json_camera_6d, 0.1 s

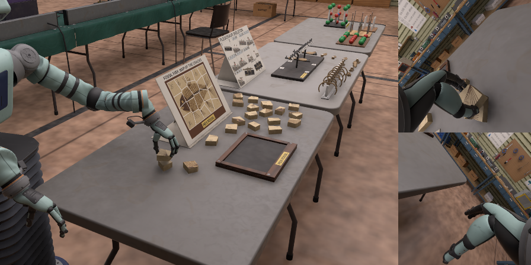R -380 236 1021, -2 90 44, 96 14 -24, 81, tips 13 -10 103, 18 89 104, 3 90 105. L -122 71 1460, -2 90 43, -95 -16 27, 41, tips 13 -12 105, 18 -66 105, 3 -66 105. Base. Camera 771, 2 -90 -44
{"right": {"position": [-0.380, 0.236, 1.021], "rotation": [0.275, -0.414, 0.868, 0.961, 0.136, -0.240], "gripper": 0.081, "thumb": [0.013, -0.010, 0.103], "index": [0.018, 0.089, 0.104], "middle": [0.003, 0.090, 0.105]}, "left": {"position": [-0.122, 0.071, 1.460], "rotation": [-0.315, 0.404, -0.859, -0.949, -0.155, 0.274], "gripper": 0.041, "thumb": [0.013, -0.012, 0.105], "index": [0.018, -0.066, 0.105], "middle": [0.003, -0.066, 0.105]}, "base": [0.000, 0.000, 0.000]}

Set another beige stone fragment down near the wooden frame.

{"right": {"position": [-0.380, 0.236, 1.021], "rotation": [0.274, -0.415, 0.867, 0.961, 0.135, -0.240], "gripper": 0.081, "thumb": [0.013, -0.010, 0.103], "index": [0.018, 0.089, 0.104], "middle": [0.003, 0.090, 0.105]}, "left": {"position": [-0.095, 0.093, 1.424], "rotation": [-0.280, 0.406, -0.870, -0.960, -0.140, 0.244], "gripper": 0.026, "thumb": [0.014, -0.031, 0.101], "index": [0.018, -0.055, 0.104], "middle": [0.003, -0.060, 0.104]}, "base": [0.000, 0.000, 0.000]}
